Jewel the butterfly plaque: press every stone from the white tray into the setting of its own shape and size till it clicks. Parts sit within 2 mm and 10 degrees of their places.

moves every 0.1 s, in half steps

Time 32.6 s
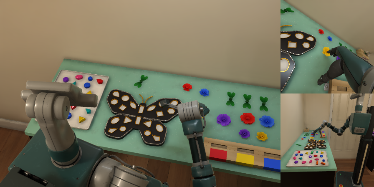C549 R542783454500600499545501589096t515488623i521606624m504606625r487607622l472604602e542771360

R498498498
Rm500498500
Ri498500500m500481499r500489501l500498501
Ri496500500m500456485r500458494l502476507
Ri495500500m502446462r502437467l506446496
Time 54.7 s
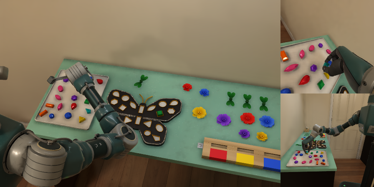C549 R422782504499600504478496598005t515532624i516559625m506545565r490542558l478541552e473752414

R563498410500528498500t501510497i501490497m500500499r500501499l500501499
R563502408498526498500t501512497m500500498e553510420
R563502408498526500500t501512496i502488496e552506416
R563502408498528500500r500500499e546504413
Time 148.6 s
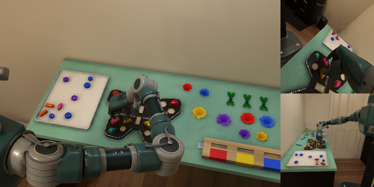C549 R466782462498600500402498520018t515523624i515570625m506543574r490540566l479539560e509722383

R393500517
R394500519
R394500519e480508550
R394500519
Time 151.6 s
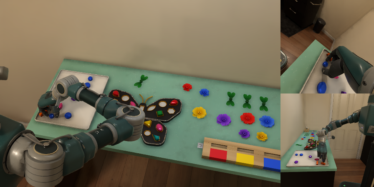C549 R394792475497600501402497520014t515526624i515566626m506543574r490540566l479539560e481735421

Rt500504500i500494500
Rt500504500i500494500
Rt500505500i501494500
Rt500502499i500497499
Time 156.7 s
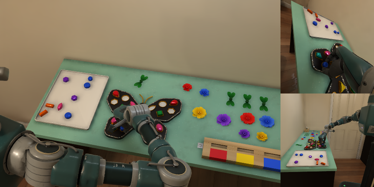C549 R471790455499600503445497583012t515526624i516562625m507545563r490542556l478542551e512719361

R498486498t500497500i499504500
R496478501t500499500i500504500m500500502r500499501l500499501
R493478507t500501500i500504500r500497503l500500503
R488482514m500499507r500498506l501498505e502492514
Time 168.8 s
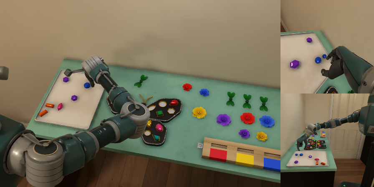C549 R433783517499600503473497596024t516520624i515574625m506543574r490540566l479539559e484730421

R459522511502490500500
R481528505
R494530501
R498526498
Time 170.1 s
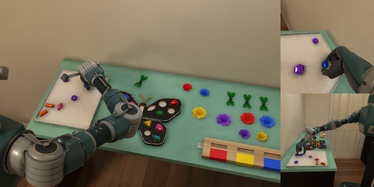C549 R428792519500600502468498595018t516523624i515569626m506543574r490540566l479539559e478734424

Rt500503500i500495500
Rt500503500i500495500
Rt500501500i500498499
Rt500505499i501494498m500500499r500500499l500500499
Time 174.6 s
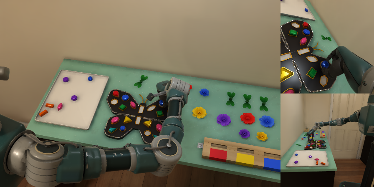C549 R514788486500600502468498595015t515525624i515565625m507545562r490542556l478542551e507726384

R496504499t500511497r500501500
R496508499e499500506
R498508500e499498506
R498504500
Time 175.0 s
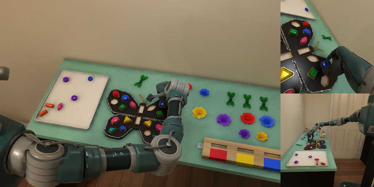C549 R514789486500600502468498595015t515526624i515565625m507545562r490543556l478542551e507726384

hold
hold
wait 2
R498502498
hold
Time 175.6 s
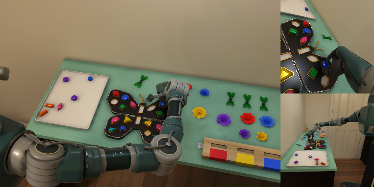C549 R514790486500600502468498595015t515526624i515565625m507545562r490543556l478542551e507726385

hold
R498500498t500508498i501492498
Rt500503500i500497500
R498498498t500499500i500501500
Rt500499500i500501500
R498498498t500498500i500501500
R498494498t500498500i500502500
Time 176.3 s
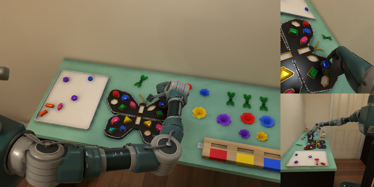C549 R514790486500600502468498595018t515523624i515568625m507545562r490543556l478542551e507726384

R496486499t500497500i500503500
R496478501t500498500i500504500m500500501r500500501l500500501
R493476509m500499505r500498503l500498503
R491480520i500502500m500498507r500499503l501497505
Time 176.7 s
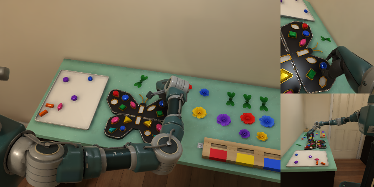C549 R514786487500600502468498595022t515521624i515571625m507545564r490542558l478542552e507725385

R489490530m500498508r500498506l501499504
R489498530m500500506r500499505l500500502
R493506519m500500504r500500503l500500502
R497510505r500500502
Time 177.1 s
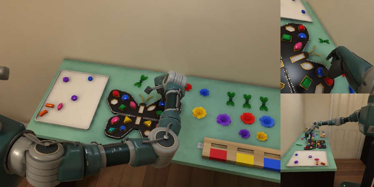C549 R512786493500600502468498595022t515521624i515573625m507543573r490541564l478540557e506725390

R496514499r500500502l501500502
R497520496
R498524498r500500501
R498526498t500499501l500499501
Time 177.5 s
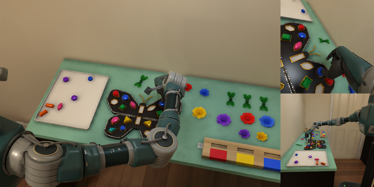C549 R512787493500600502469498595022t515521624i515573625m507543573r490541565l479540559e505726391

hold
hold
hold
R497506494i501498500
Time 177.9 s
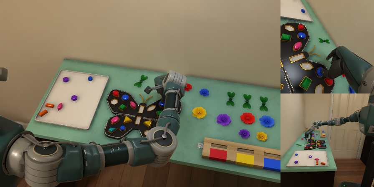C549 R512787493500600501469499595022t515521624i515572625m507543573r490540566l478539559e505726392

R493490495500498500500t500505500i501494499m500501499r500500499l501500499
R474482504502496500500t501509499i501489498m500500497r500500497l501500497
R447476513504494499500t500499500i499502500m499500501r500500501l500500501
R422480520502492500500t499497500e496494513
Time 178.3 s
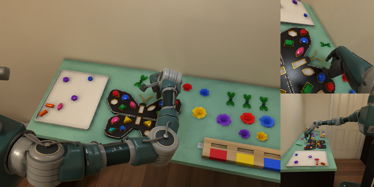C549 R507784494500600502466498594013t516526624i516566624m506543572r490540564l479539558e505725391

R405488527502492500500t499495501m500500502r500500502l500500502e492498526
R396496532500492500500e487500531
R392500533500492500500
R392498535500492500500
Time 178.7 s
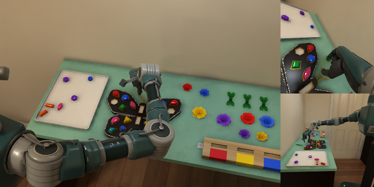C549 R483783502500600502460498592021t515521625i515572625m506543574r490540566l478539560e503725398

R392500533500492502500
R392498533500492502500
R392500533502492500500e468504550
R392498533502492500500e465502555
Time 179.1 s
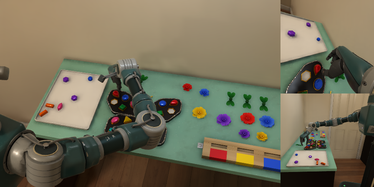C549 R464783508499600502455498589021t515521625i515572625m507543574r490540566l478539560e497726408

R392498533500492500500e459504556
R392498535500492500500e453504557
R392500535500494500500
R392500533500494500500
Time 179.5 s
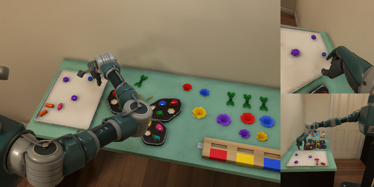C549 R438783517499600502450498586021t515521625i515572625m507543574r490540566l478539560e487727420

R392498533502492500500
R392498533502492500500
R394500533502492500500
R400502532502492500500e425498550
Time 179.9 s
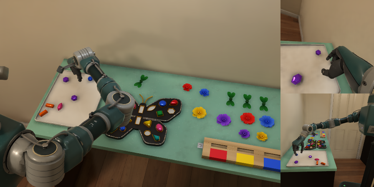C549 R415783524499600503444497583021t515521625i515572625m507543574r490540566l478539560e473728431

R409508528500492500500e426496543
R430514520500494500500
R453520512502496500500
R477528506
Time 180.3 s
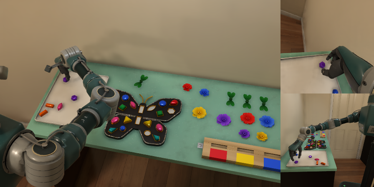C549 R403786528499600502441497581021t515521625i515572625m507543574r490540566l478539560e460729438

R492532501
R500528498
R500518498
R498508498500498500500
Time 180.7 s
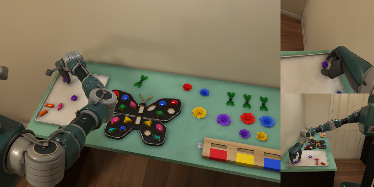C549 R402792529499600503441497581021t515521625i515572625m507543574r490540566l478539560e457731438

hold
hold
Rt500505499i500498500
Rt500507499i500496500
Ri500496500
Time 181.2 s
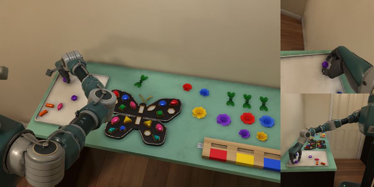C549 R402792529499600502440497580017t514525624i515570625m507543574r490540566l478539560e457732438

Ri500495500
Rt500503500i500495500
Ri500495500
R500500498t500498501i500499500
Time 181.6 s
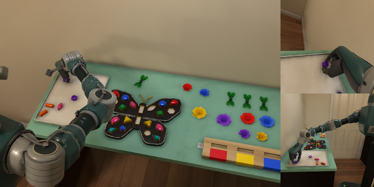C549 R402792529499600502440497580011t514528624i515566626m507543574r490540566l478539560e457732438

Rt501503500i501496499r500500499l500500499
Rt501507498i501492498m500500497r500500497l501500497
Rt501511497i501489497
Rm500500497r500500497l501501497
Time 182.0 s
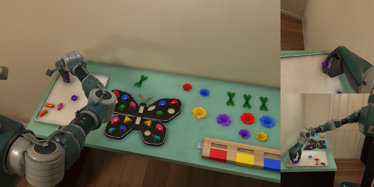C549 R402792529499600502440497580010t515529624i515564625m507543571r490540563l479539557e457732438

Rt501511497i502489497m500500497r500500497l501501497
Rm500500497r500500497
Rm500500497r500500497l500500498
Rm500500497r500500497l500500498
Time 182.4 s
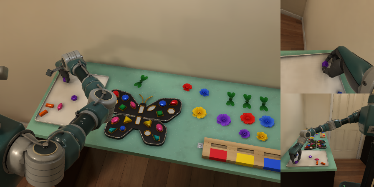C549 R402792529499600502440497580010t515529624i516564625m507543567r490540560l479540554e457732438

R498496498
R498482498m500500497r500501498l500501498
R501468496500496500500
R516460487502484500500
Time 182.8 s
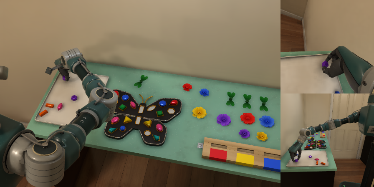C549 R402789529499600502440497580010t515529624i516564625m507543564r490541558l479541552e458730438

R536462475500472500500m500501499r499501499l500501499
R556474462500468500500
R569484453500466500500
R578494448500466500500m500501499r500501499e559502465
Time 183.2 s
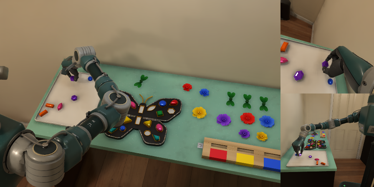C549 R413783522498600503424497564010t515529624i516564625m507544563r490542557l478542551e469730433

R580498447498466500500
R580498445498466500500
R580500445498466500500
R580500445498466500500
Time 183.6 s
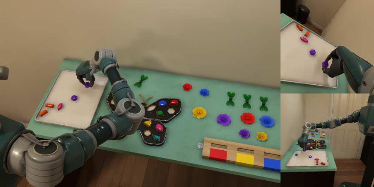C549 R431782510497600502410497543011t515529624i516564625m507545563r490542556l478542551e480731424

R580500447498466500500
R580500447500466500500e534492472
R580502447500468500500
R577502450498468498500
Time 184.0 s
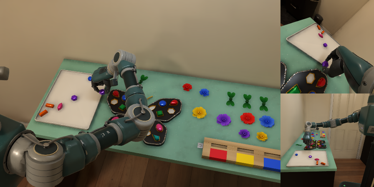C549 R451783498497600502402496517011t515529624i516564625m507545563r490542556l478542551e488730417

R567506454498468498500
R551510465498470500500
R532516476498474500500
R514518489500486498500
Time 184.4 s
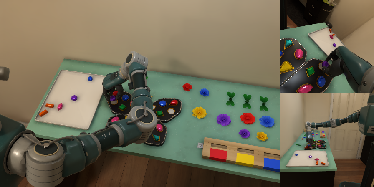C549 R461785491496600500400496497011t515529624i516564625m507545563r490542556l478542551e490730415

R501516496500496498500
R498512498
R498508498
hold
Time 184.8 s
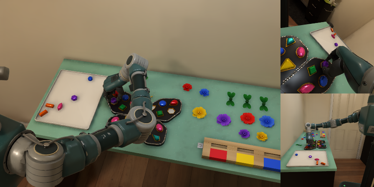C549 R461788491497600500400497496011t515529624i516564625m507545563r490542556l478542551e489731416

hold
hold
R500502500500498498500
R500506500
R498508498
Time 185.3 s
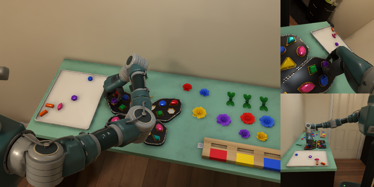C549 R461789491497600500400497495011t515529624i516564625m507545563r490542556l478542551e489731416

R498510498
R498506498
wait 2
Rt501505499i501494499
R498500498t500499500i500499500
Ri500501500
Rt500499500i500502500
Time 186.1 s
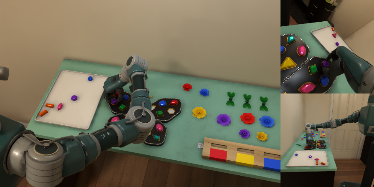C549 R461790491497600500400497495013t515527624i515566625m507545563r490542556l478542551e488731416

R498500498t500498500i500502500
R498496498t500497500i500503500
R498486498
R496476499i500502500m500499503r500499502l500499501
R486476498t500499500m500499506r500497503l501497503
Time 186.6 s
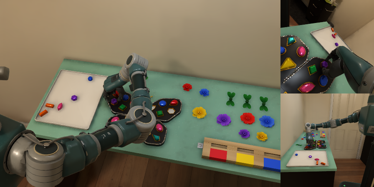C549 R461787491497600500400497496017t515525624i515569626m507545563r490542556l478541551e489730416

R476482500i500501500r500499506l501498505e501488506
R469490499m499500506r500499504
R467496500m499500506r500500503l500500502
R477508498m500500502r500500502l500500502
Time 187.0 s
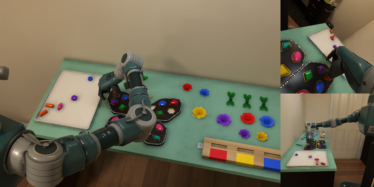C549 R456785491498600500400498496018t515524624i515570626m506544571r490540562l479539556e489729416

R490514500t500499501m500500502r500500502
R498516498m500500502r500500502l500500502
R498520498m500500502r500500502
R498524498r500500502l500500502
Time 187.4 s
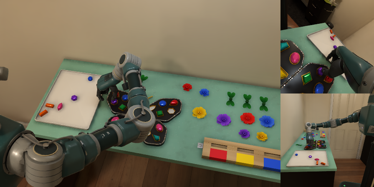C549 R455786491498600500400498496017t515525624i516570626m506544574r490540565l478539558e488730417

R498526498t500498500
Rl501500501
Rt499497501
hold
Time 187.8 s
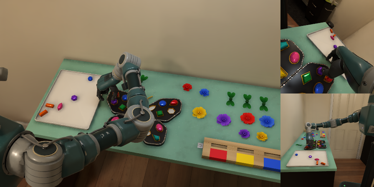C549 R455787492499600500400499496017t516525624i516570626m506544574r490540566l479539560e488730417

Rt498497501
R497520496t498495501i500501500
R497506494t497494501
R495490497t497494501
R478480502499502504500t497494501
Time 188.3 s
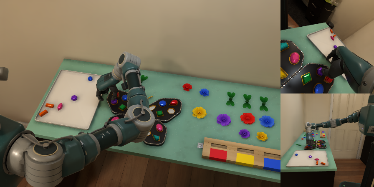C549 R454786491498600500400498496021t514521624i516571626m506544574r490540566l479539560e488730417

R452476506500506502500t499498501
R427484513502508502500t501502500
R412492517500508502500
R404496521500506500500e469502530
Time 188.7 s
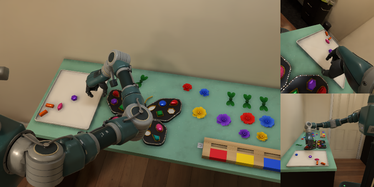C549 R441783494497600500400497501022t514520625i516571626m506544574r490540566l479539560e485731419

R400498521500506500500e465500532
R404502519500508500500t501501500e461506531
R413508515500508500500e460510527
R433516512502506500500e467512520
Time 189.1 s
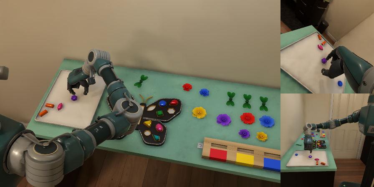C549 R423783498497600499400497505021t515521625i516571626m506544574r490540566l479539560e477732426

R455522508502504502500e476512512
R478528504
R492532501
R500528498
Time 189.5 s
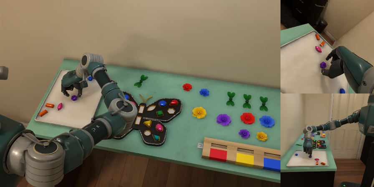C549 R415789500497600500400497508021t515522625i516571626m506544574r490540566l479539560e474735427

R498518498
R498508500
R498504498
R498502498
hold
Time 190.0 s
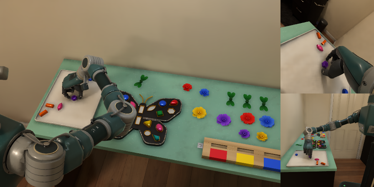C549 R415792500497600500400496508021t515522625i516571626m506544574r490540566l479539560e473736427

Rt500504500i500497500
Rt500506500i500495500
Ri500495500
Rt500506500i500494500
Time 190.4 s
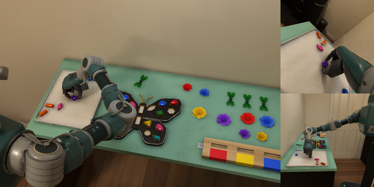C549 R416792500497600500400497508014t515526625i516566626m506544574r490540566l479539560e473736427

Rt500506500i500494500
Rt500506500i500494500
Rt500505498i500496498
Rt501509497i501492497m500500498r500500498l500500498
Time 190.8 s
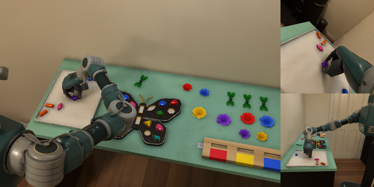C549 R415792500497600500400497508012t515527625i515564626m506544574r490540566l479539560e473736427

Rt501514496i502488496m500500497r500500497
Rm500500497r500500497l501500497
Rt500513497m500500497r500500497
Rm500500497r500500497l501501497
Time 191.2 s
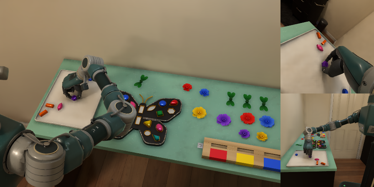C549 R415792500497600500400497508011t515528625i516563625m506544571r490540562l479539556e473736427

Rt501512497m500500497r500500497
hold
Rm500500497r500501497l500500498
R498498498500502500500
R498484498m500500497r500501498l500500498
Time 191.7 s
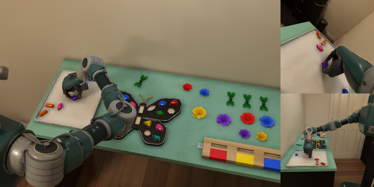C549 R415792500497600500400497508011t515528625i516563625m507544566r490540559l479540553e473736427

R502468498500506500500
R521460494500518500500t501513497i501489497m500501498r499501498l500501499
R545464488500530500500
R570474482500536500500
